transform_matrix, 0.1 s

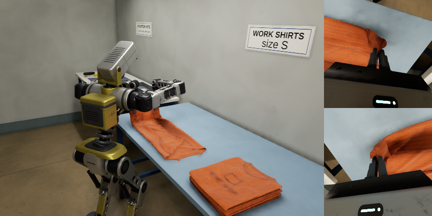R 514 -62 90, 6 8 -99, -57 -82 -10, 5. L 373 45 92, 1 2 -100, 56 83 2, 8. Base. Camera -1035 -825 724, 85 39 -34, 42 -91 2
right matrix: 0.822 -0.566 0.061 0.514 -0.569 -0.818 0.082 -0.062 0.004 -0.102 -0.995 0.090; gripper: 0.005
left matrix: -0.826 0.564 0.010 0.373 0.564 0.825 0.019 0.045 0.002 0.021 -1.000 0.092; gripper: 0.008
base: 0.000 0.000 0.000

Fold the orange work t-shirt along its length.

right matrix: 0.822 -0.565 0.074 0.501 -0.569 -0.814 0.115 -0.082 -0.005 -0.137 -0.991 0.096; gripper: 0.004
left matrix: -0.826 0.564 0.020 0.360 0.564 0.825 0.035 0.026 0.003 0.040 -0.999 0.098
